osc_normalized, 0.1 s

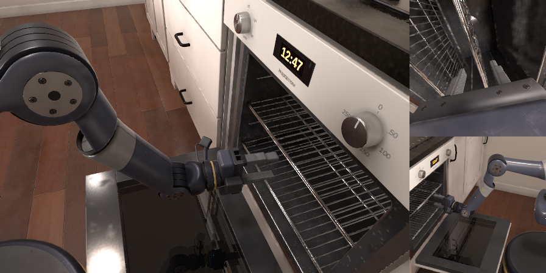R 771 78 224, 99 -15 2, -2 0 100, 55. Camera 508 -235 695, 23 68 -70, 95 -32 0

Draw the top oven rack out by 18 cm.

[0.098, 0.002, -0.004, 0.000, 0.000, 0.000, 0.09]
